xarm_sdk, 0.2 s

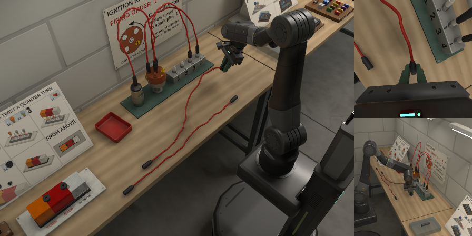R 488 -143 76, 25 16 -96, 92 -36 17, 16. Base. Camera -219 813 1118, 47 -43 -77, -70 -72 -3
arm.set_servo_cartesian([488.0, -142.8, 76.3, 169.7, -13.7, 71.2])
arm.set_gripper_position(126)
base.move(0.0, 0.0, 0.0)

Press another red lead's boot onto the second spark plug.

arm.set_servo_cartesian([514.5, -118.0, 90.1, 168.4, -22.4, 67.6])
arm.set_gripper_position(1)
base.move(0.1, 0.0, 0.0)
